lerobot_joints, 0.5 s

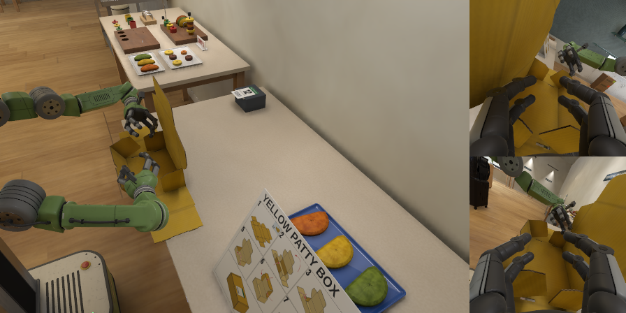R joints 21 -18 78 23 131 -135 15, 475 -96 940, 6 99 -12, 90 0 44, 51, tips 18 -33 147, 18 33 147, -18 33 147, -18 -33 147. L joints 19 7 55 20 127 -133 65, 546 104 927, 4 -99 -16, -90 -10 43, 36, tips 18 26 147, 18 -26 147, -18 -29 147, -18 26 147. Torso joints 669. Base. Camera 428 -913 1618, 33 69 -65, 90 -44 0
{"right_j1.pos": 20.9, "right_j2.pos": -18.4, "right_j3.pos": 78.5, "right_j4.pos": 23.1, "right_j5.pos": 131.1, "right_j6.pos": -135.4, "right_j7.pos": 15.0, "right_grip.pos": 40, "right_thumb_x.pos": 18.4, "right_thumb_y.pos": -33.5, "right_thumb_z.pos": 146.7, "right_index_x.pos": 18.4, "right_index_y.pos": 33.0, "right_index_z.pos": 146.7, "right_middle_x.pos": -18.4, "right_middle_y.pos": 32.5, "right_middle_z.pos": 146.5, "right_ring_x.pos": -18.4, "right_ring_y.pos": -32.5, "right_ring_z.pos": 146.7, "left_j1.pos": 18.7, "left_j2.pos": 7.3, "left_j3.pos": 54.7, "left_j4.pos": 20.5, "left_j5.pos": 127.2, "left_j6.pos": -132.6, "left_j7.pos": 64.6, "left_grip.pos": 28, "left_thumb_x.pos": 18.4, "left_thumb_y.pos": 25.6, "left_thumb_z.pos": 146.5, "left_index_x.pos": 18.4, "left_index_y.pos": -26.0, "left_index_z.pos": 146.5, "left_middle_x.pos": -18.4, "left_middle_y.pos": -29.0, "left_middle_z.pos": 147.2, "left_ring_x.pos": -18.4, "left_ring_y.pos": 26.0, "left_ring_z.pos": 146.5, "t1.pos": 668.9, "forward.pos": 0.0, "left.pos": 0.0, "turn_left.pos": 0.0}

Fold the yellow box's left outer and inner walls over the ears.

{"right_j1.pos": 18.6, "right_j2.pos": -2.5, "right_j3.pos": 68.1, "right_j4.pos": 13.3, "right_j5.pos": 127.8, "right_j6.pos": -133.3, "right_j7.pos": 24.1, "right_grip.pos": 40, "right_thumb_x.pos": 18.4, "right_thumb_y.pos": -33.5, "right_thumb_z.pos": 146.7, "right_index_x.pos": 18.4, "right_index_y.pos": 33.4, "right_index_z.pos": 146.8, "right_middle_x.pos": -18.4, "right_middle_y.pos": 33.3, "right_middle_z.pos": 146.8, "right_ring_x.pos": -18.4, "right_ring_y.pos": -32.9, "right_ring_z.pos": 146.8, "left_j1.pos": 18.4, "left_j2.pos": 10.0, "left_j3.pos": 51.3, "left_j4.pos": 18.1, "left_j5.pos": 127.8, "left_j6.pos": -133.1, "left_j7.pos": 64.3, "left_grip.pos": 28, "left_thumb_x.pos": 18.4, "left_thumb_y.pos": 25.8, "left_thumb_z.pos": 146.1, "left_index_x.pos": 18.4, "left_index_y.pos": -26.0, "left_index_z.pos": 147.0, "left_middle_x.pos": -18.4, "left_middle_y.pos": -49.7, "left_middle_z.pos": 146.2, "left_ring_x.pos": -18.4, "left_ring_y.pos": 26.1, "left_ring_z.pos": 147.0, "t1.pos": 667.7, "forward.pos": -0.1, "left.pos": 0.0, "turn_left.pos": 0.0}
